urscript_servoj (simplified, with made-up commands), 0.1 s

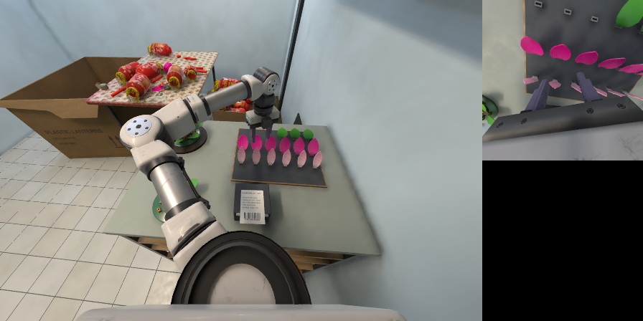R joints -43 97 83 101 81 94 101, 740 -78 127, 0 -2 -100, 34 -94 2, 55. Torso joints 581. Base. Head 0 50. Camera 247 0 568, 64 0 -77, 0 -100 0
servoj([-0.7425, 1.6965, 1.4488, 1.7570, 1.4082, 1.6491, 1.7634])
rq_move(128)
set_torso([0.581])
set_base([0.000, 0.000, 0.0000])
set_head([0.0004, 0.8738])

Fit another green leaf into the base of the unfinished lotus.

servoj([-0.5595, 1.6971, 1.4759, 1.5421, 1.4448, 1.6464, 1.9662])
